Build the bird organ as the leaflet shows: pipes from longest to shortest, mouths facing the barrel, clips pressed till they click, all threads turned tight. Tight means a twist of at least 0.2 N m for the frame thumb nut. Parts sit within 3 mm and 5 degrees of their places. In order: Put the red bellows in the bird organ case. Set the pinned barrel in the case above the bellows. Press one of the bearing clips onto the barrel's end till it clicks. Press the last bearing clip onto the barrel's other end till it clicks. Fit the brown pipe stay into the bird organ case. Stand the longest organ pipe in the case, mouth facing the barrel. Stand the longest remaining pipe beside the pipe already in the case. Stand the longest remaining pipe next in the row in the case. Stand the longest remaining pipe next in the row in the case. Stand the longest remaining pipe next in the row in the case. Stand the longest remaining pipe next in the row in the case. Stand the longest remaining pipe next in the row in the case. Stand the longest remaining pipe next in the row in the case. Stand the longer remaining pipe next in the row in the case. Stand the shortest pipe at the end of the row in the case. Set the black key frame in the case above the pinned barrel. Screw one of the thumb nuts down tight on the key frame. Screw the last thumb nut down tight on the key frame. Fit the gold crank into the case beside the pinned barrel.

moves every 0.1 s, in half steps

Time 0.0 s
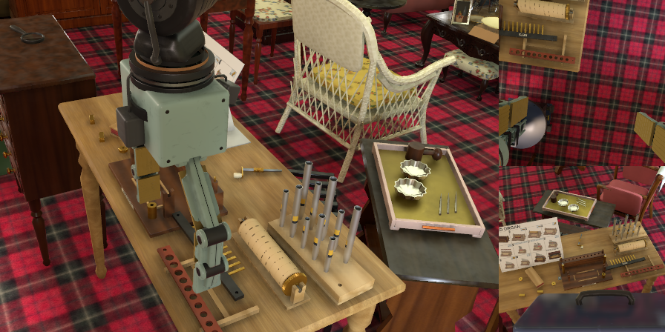C535 R484624380500600500551500414176e390474410

R500500500500500500460
R497500512500500500460
R491500531500498500460
R484500562500496500460
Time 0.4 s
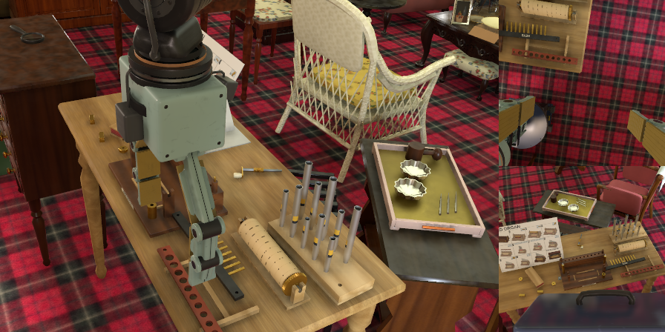C535 R482624384500600500551500414152e389473411

R476500591500496500460
R471498610500496500460
R469498616500494500460
R470500614502494501460
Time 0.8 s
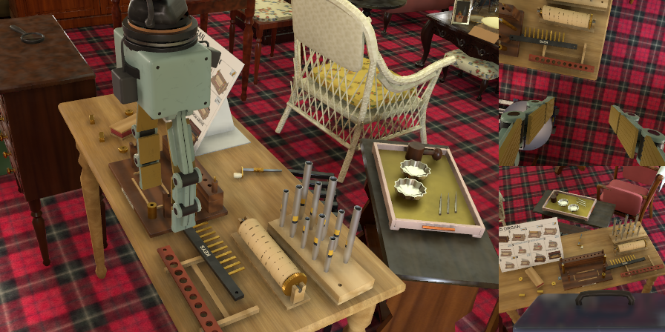C535 R477624407501600498554498416094e383469422

R470500612504494501471
R470500614504494501500
R471498615504494501500
R469500616503494503500
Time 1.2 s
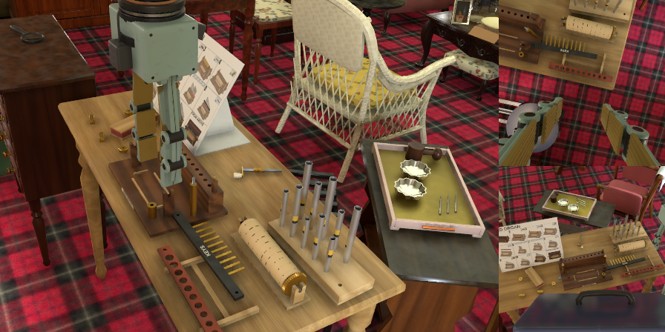C535 R471624430501600498558498418073e377467432

R469500616
R471500615506494502500
R471500615506494502500
R469500616506494502500
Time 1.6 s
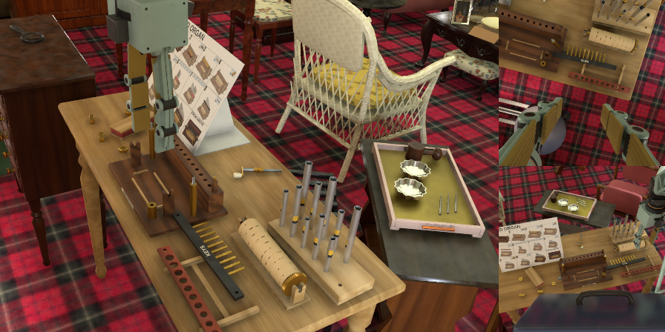C535 R464624454501600498561498421073e373465441

R468500618506494502500
R470500614506494502500
R471502615506494502500
R473508617506494502500
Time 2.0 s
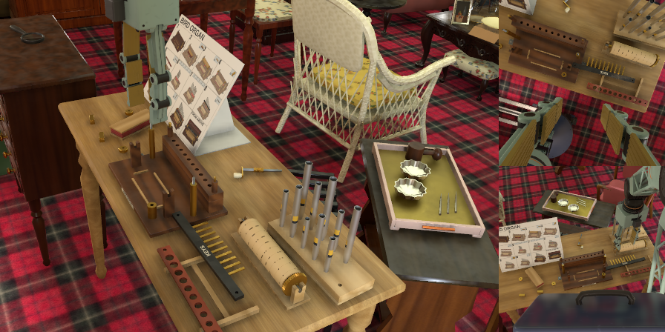C535 R458624478501600498564498423073e370465450

R471514615504494501500
R472526613504494501500
R473540609506494502500
R472550604506494502500
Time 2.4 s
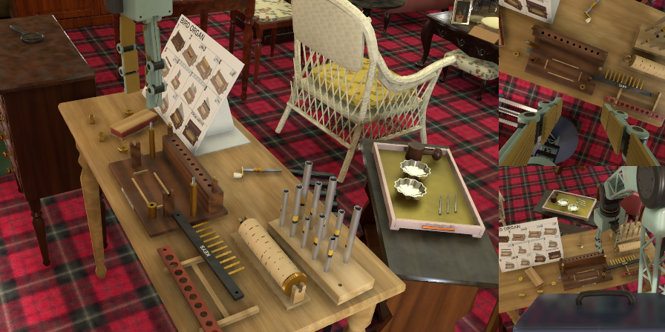C535 R452630500501600498567498426073e372467461

R473558601506494502500
R474562599
R476564597506496502500
R476566597506494502500
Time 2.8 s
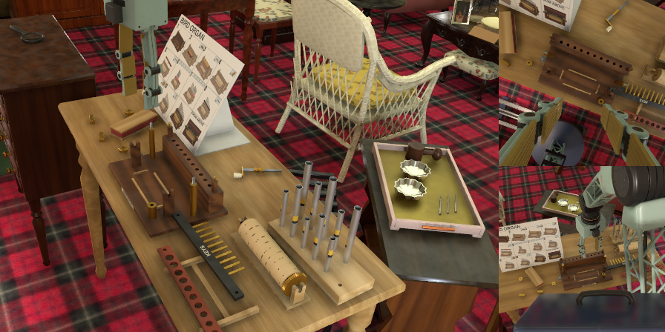C535 R446643521500600498569498428073e378472474

R476566597504494501500
R476566597504494499500
R476564599504494499500
R476564597504494499500
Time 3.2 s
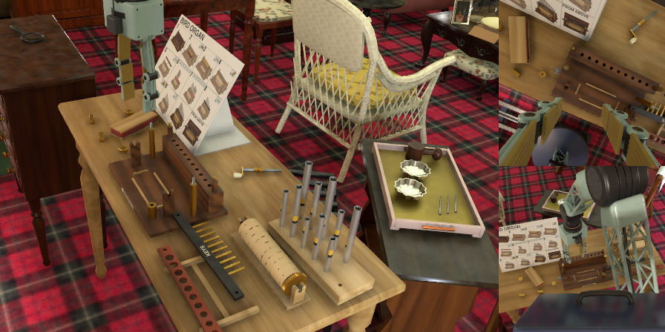C535 R441656541501600498573498431073e383480490

R476566597504494501500
R474566597506494502500
R476566597506494502500
R474566599
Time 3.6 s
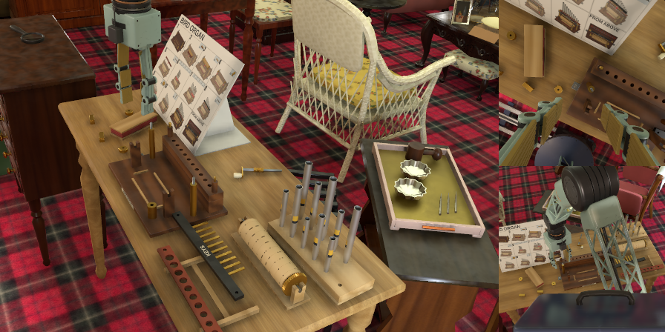C535 R436670560500600498575499434073e387491507

R476566599504494499500
R476566597504494499500
R476564597504494499500
R476566597504494499500
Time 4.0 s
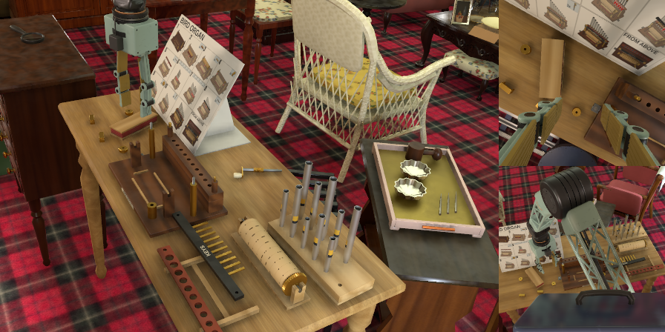C535 R431683580500600498578499437073e387502524

R476566597504494499500
R478564593504496499500
R479560588506496500500
R482546570506496500500
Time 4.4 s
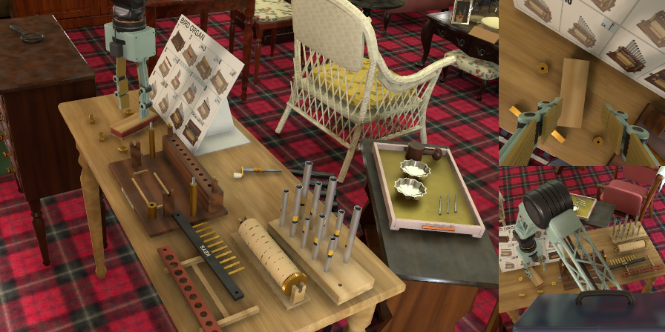C535 R426695599500600498580499440073e387516539

R491532547
R497516526504498499500
hold
R501502502
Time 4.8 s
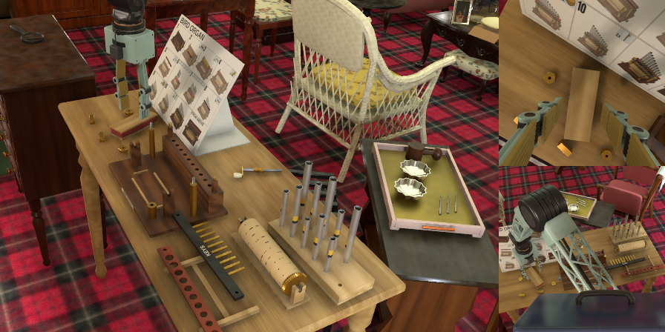C535 R425698603500600499581499441073e386520544

hold
hold
R500506500
R499516498
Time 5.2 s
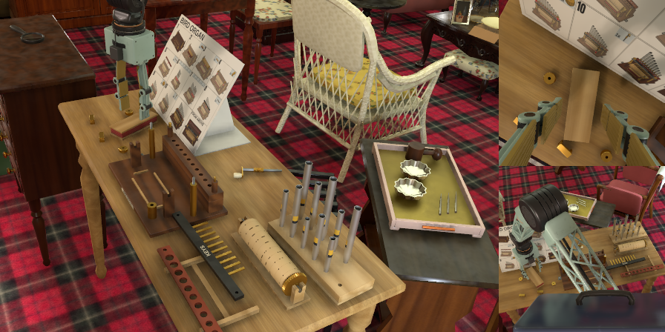C535 R425699603500600500581500441073e386520543

R499532498
R498540499
R500538500
R500526500500500500476
